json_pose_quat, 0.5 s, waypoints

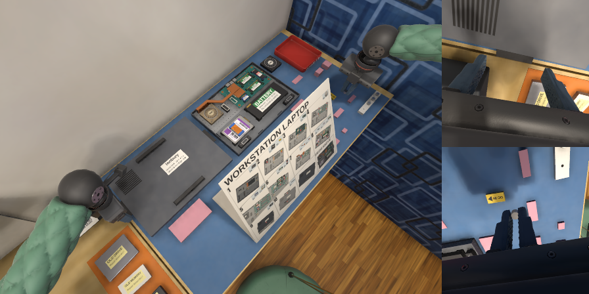R 484 -702 83, 0 0 -100, -100 0 0, 10. L 730 115 67, 0 0 -100, -100 0 0, 80. Base. Camera 401 -6 793, 31 -29 -90, -71 -70 -2
{"right": {"position": [0.484, -0.702, 0.083], "rotation": [0.003, -0.708, 0.706, 0.000], "gripper": 0.010}, "left": {"position": [0.730, 0.115, 0.067], "rotation": [0.001, -0.707, 0.707, -0.001], "gripper": 0.080}, "base": [0.000, 0.000, 0.000]}

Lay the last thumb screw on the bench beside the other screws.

{"right": {"position": [0.401, -0.736, 0.061], "rotation": [0.002, -0.708, 0.706, 0.001], "gripper": 0.000}, "left": {"position": [0.729, 0.115, 0.068]}, "base": [0.000, 0.000, 0.001]}
